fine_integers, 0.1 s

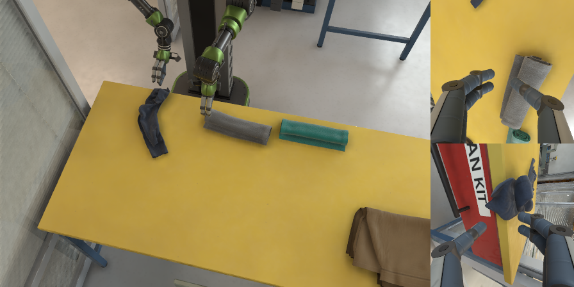R 281 -127 809, 90 0 -45, 45 0 90, 50, tips 0 -34 145, 12 33 147, -12 33 147. L 466 161 942, 37 0 -93, -93 0 -37, 26, tips 0 22 146, 12 -20 147, -12 -21 147. Base. Camera 1323 444 2328, -45 -14 -88, -24 97 -3
28060,-12745,80903,15362,15435,9521,4988,0,-3417,14537,1152,3277,14650,-1152,3284,14661,46614,16051,94208,-20085,20131,-3867,2556,0,2205,14561,1152,-2039,14679,-1151,-2083,14696,0,0,0

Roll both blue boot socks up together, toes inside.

28378,-11067,80131,14984,15048,9870,4967,0,-3439,14539,1151,3289,14644,-1151,3297,14655,46591,16054,94217,-20088,20134,-3871,2551,0,2219,14587,1152,-2075,14689,-1152,-2052,14703,-10,0,0
